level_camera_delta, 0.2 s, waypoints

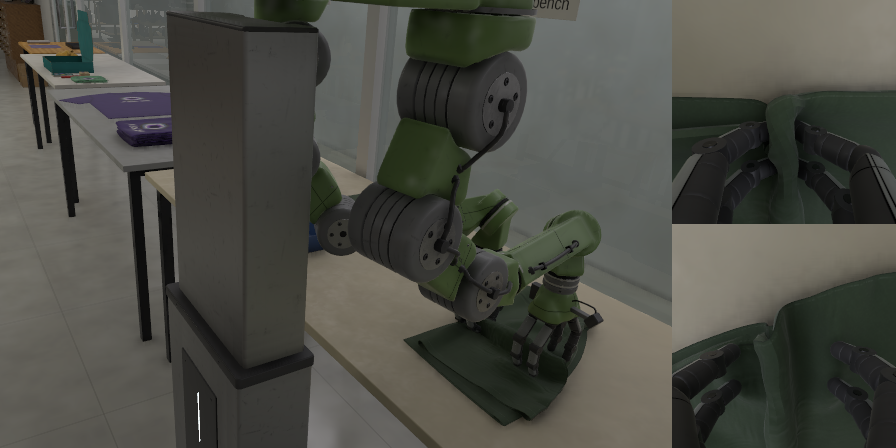R 430 621 921, 0 100 0, -84 0 -55, 79, tips 18 -46 147, 18 49 147, -18 49 147, -18 -49 147. L 334 642 1065, 0 100 0, 84 0 55, 2, tips 19 10 144, 18 -8 143, -18 -9 144, -18 9 144. Base. Camera 1459, 2 38 93, 100 -6 0

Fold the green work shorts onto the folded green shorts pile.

R503502499500500500487t500503500i500492500m500492500r500508500 L500502500500500500498t500473483i500537473m500539472r500461471 B500500500
